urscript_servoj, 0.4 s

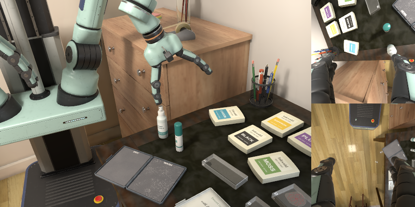R joints -34 30 4 70 -55 113 -88, 532 2 340, 0 0 -100, 0 100 0, 152, tips 0 -92 177, 15 90 178, -15 90 178. L joints 20 2 9 115 -71 76 82, 440 496 186, 0 40 -92, 0 -92 -40, 152, tips 0 93 176, 15 -91 178, -15 -91 178. Torso joints 353. Camera 1187 211 589, -83 22 -51, 30 95 -9
servoj([-0.6016, 0.5244, 0.0673, 1.2206, -0.9577, 1.9778, -1.5376]) # right
rq_move(0) # right
set_thumb([0.000, -0.092, 0.177]) # right
set_index([0.015, 0.090, 0.178]) # right
set_middle([-0.015, 0.090, 0.178]) # right
servoj([0.3434, 0.0416, 0.1650, 2.0064, -1.2369, 1.3184, 1.4337]) # left
rq_move(0) # left
set_thumb([0.000, 0.093, 0.176]) # left
set_index([0.015, -0.091, 0.178]) # left
set_middle([-0.015, -0.091, 0.178]) # left
set_torso([0.353])

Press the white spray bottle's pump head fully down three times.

servoj([-0.6012, 0.5244, 0.0676, 1.2222, -0.9566, 1.9754, -1.5360]) # right
servoj([0.3115, -0.0091, 0.1837, 1.8915, -1.2426, 1.4972, 1.2711]) # left
set_thumb([0.000, 0.092, 0.176]) # left
